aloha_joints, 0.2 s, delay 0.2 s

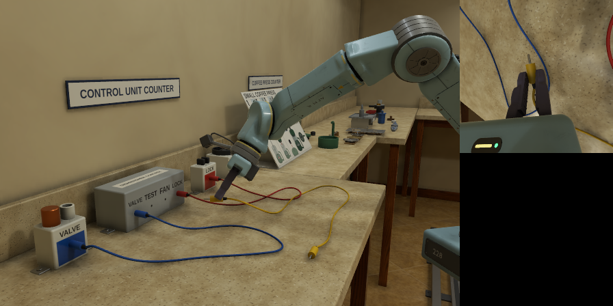R joints -13 46 -44 91 67 52 110, 712 -105 75, 58 14 -80, -17 -94 -29, 12. Torso joints 462. Camera 867 686 336, -21 -95 -21, -98 22 0
[-0.228, 0.803, -0.764, 1.594, 1.176, 0.906, 1.922, 0.17, 0.462]

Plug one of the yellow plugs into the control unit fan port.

[-0.206, 0.906, -0.829, 1.487, 1.262, 0.856, 2.204, 0.00, 0.462]
